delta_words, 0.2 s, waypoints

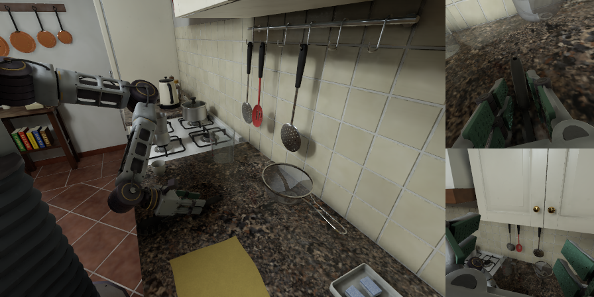R -342 -200 310, 69 7 72, 67 31 -67, 112. L -106 503 533, 72 54 44, 53 -1 -85, 31. Camera 535, -1 48 88, 100 3 0

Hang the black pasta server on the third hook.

R right 0 tipaway 0 L right 0 tipaway 0 close 29
